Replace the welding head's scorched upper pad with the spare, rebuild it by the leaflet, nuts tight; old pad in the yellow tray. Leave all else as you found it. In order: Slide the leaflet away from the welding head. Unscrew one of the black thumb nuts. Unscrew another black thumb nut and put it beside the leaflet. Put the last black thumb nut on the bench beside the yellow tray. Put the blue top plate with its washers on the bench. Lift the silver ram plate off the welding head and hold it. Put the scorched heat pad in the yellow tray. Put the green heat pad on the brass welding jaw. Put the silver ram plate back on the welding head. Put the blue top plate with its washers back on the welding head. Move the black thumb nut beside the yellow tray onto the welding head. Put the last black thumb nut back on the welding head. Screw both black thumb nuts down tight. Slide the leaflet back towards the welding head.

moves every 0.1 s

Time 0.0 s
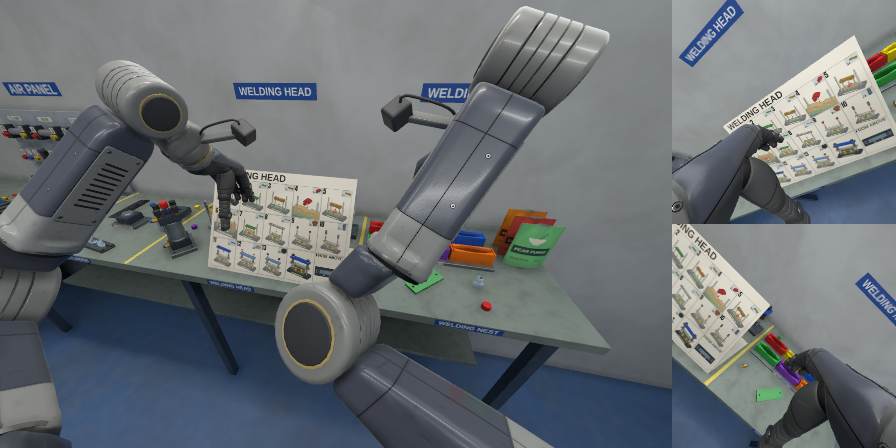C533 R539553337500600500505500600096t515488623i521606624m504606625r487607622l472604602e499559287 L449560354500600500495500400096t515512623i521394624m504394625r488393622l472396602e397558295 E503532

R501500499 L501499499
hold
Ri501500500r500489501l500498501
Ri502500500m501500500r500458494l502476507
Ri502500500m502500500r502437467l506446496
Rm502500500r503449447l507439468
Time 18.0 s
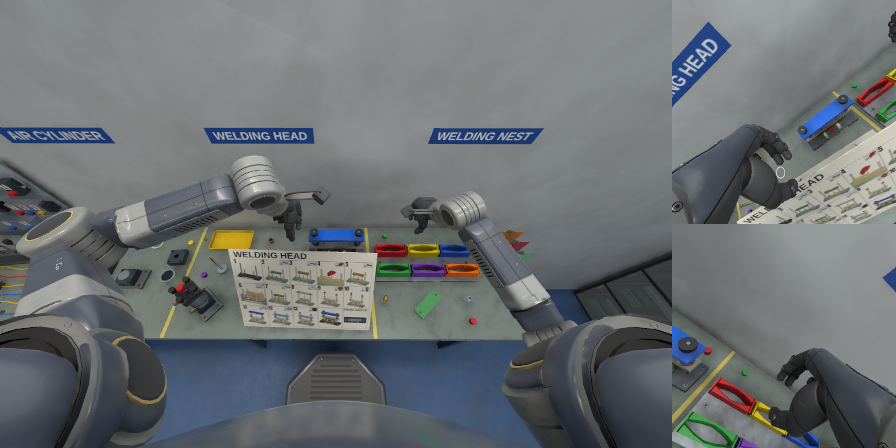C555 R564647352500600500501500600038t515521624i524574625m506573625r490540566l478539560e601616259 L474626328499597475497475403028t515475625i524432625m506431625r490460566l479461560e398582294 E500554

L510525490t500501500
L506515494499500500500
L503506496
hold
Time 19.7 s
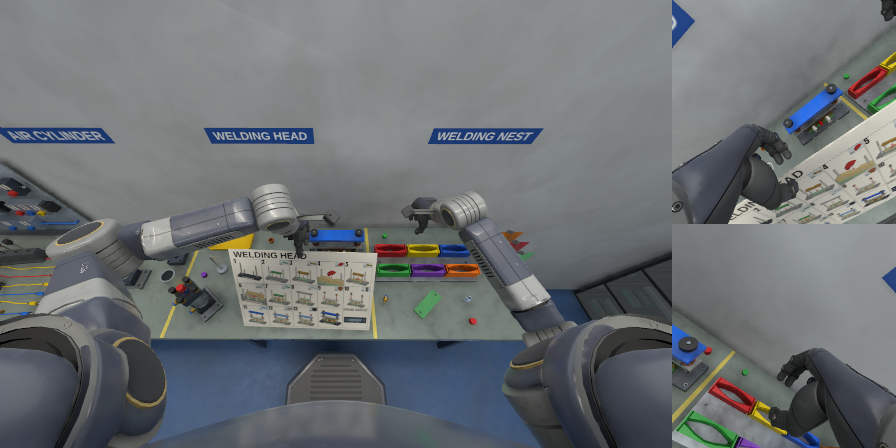C555 R564647352500600500500500600038t515520624i524574625m506573625r490540566l478539560e601616259 L477638325499596473497473404030t515476625i524431625m506430625r490460566l478461560e400588293 E500554

L499511495
L499509496e499502498
L500507497e499500499
L500504498
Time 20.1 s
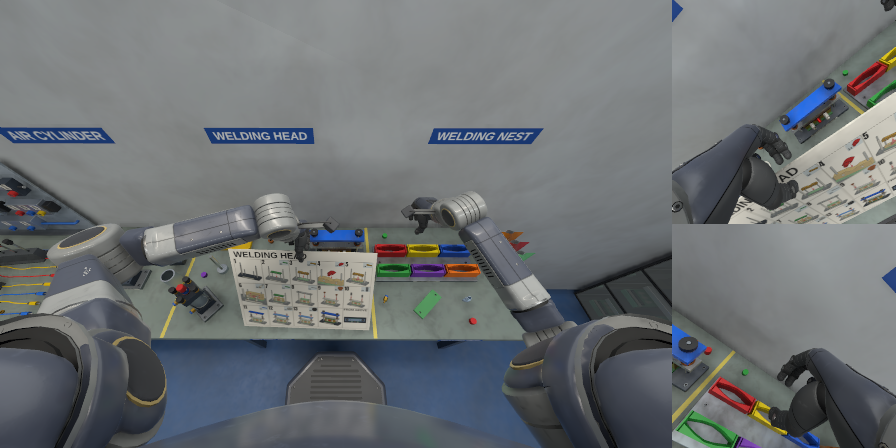C555 R564647352500600500500500600038t515520624i524574625m506573625r490540566l478539560e601616259 L477642324499596473497473404030t515476625i524431625m506430625r490460566l478461560e400590292 E500554

hold
hold
Lt500495500i500503500m500503500
Lt500494500i500504500m500504500
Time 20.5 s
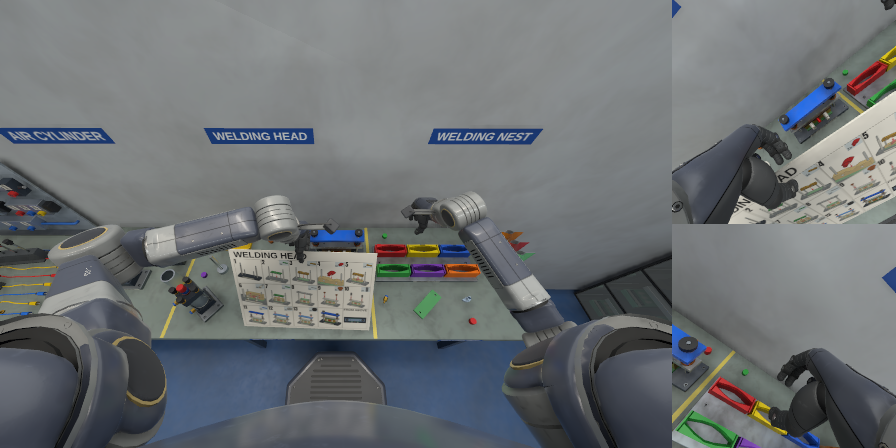C555 R564648352500600500500500600038t515520624i524574625m506573625r490540566l478539560e601616259 L477643323499596473497473404026t515474625i524432625m506432625r490460566l478461560e400590292 E500554

Li500504500
Lt500495500i500504500m501504500
Lt500496500i500504500m501504500
Lt500495500i500504500m500504500
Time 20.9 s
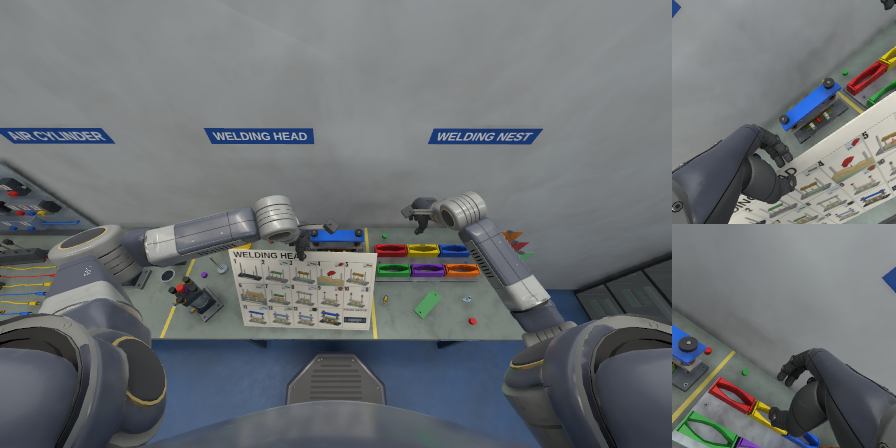C555 R564648352500600500500500600038t515520624i524574625m506573625r490540566l478539560e601616259 L477643323499596473497473404015t515467625i524438625m507437625r490460566l478461560e400590292 E500554

Lt500495500i500504500m500504500
Lt500495500i500505500m500504500
Lt500495500i500505500m500504500
Lt500495500i500505500m500504500
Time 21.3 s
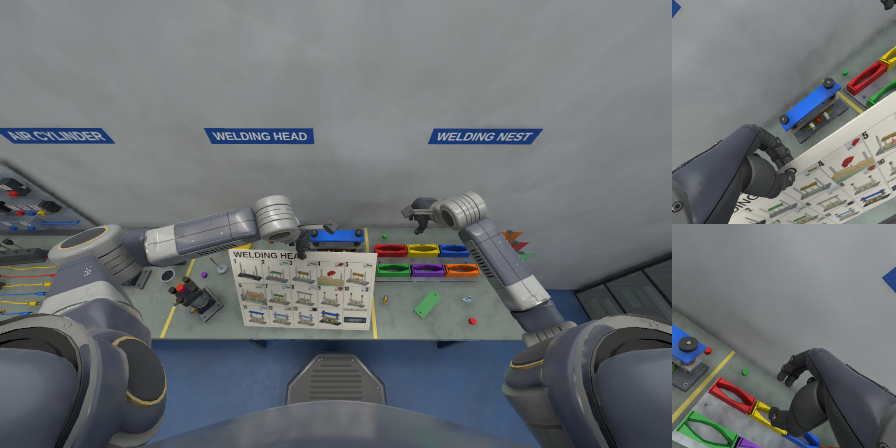C555 R564648352500600500500500600038t515520624i524574625m506573625r490540566l478539560e601616259 L477643323499596473497473404004t515462625i524443625m506442625r490460566l478461560e400590292 E500554

Lt500495500i500505500m500504500
Lt500496500i499500500m500505500
Lt500498499i499501499m499500500
Lt500490496i499505498m499503498l500500499
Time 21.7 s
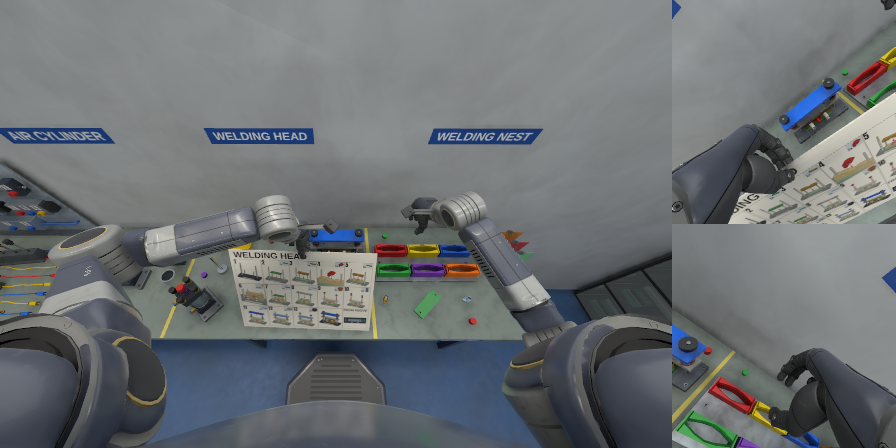C555 R564648352500600500500500600038t515520624i524574625m506573625r490540566l478539560e601616259 L477643323499596473497473404001t515460625i523444625m506444626r490460566l478461560e400590292 E500554

Lt501483493i499510497m499506496r500500497l501500497
Lt502478491i498512496m500510495
L500500498500501500500r500500497l501499497
L500500495500502500500r500500497l501500497
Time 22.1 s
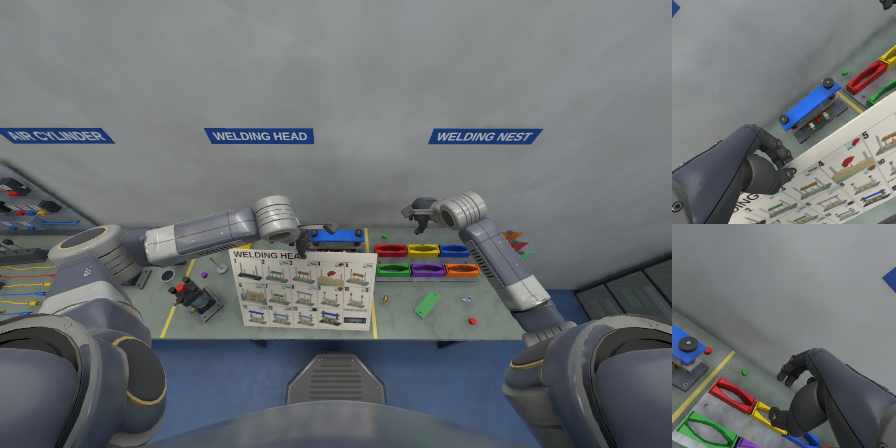C555 R564648352500600500500500600038t515520624i524574625m506573625r490540566l478539560e601616259 L477643323499596473496473404000t515457624i524445626m507444625r490460562l479460557e400590292 E500554

L499499491500502500500
L499500489500503500500i497512495r500500497l500500498
L500500488500504500500
L500500487500504500500r500499497l500500498
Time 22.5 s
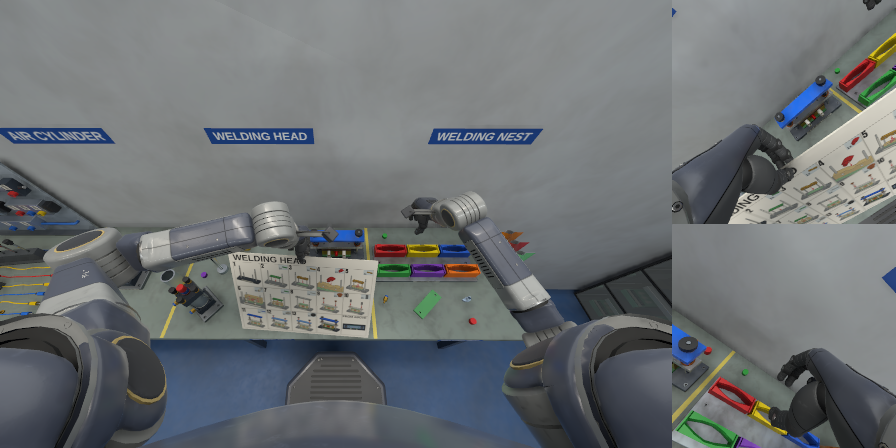C555 R564648352500600500500500600038t515520624i524574625m506573625r490540566l478539560e601616259 L477643319498596473492473404000t515457624i524445626m507444625r491460559l479460554e399590291 E500554

L499500487500504500500
L499500487500505500500l500499498
L500500487500504500500r499499498
L500500488500504500500
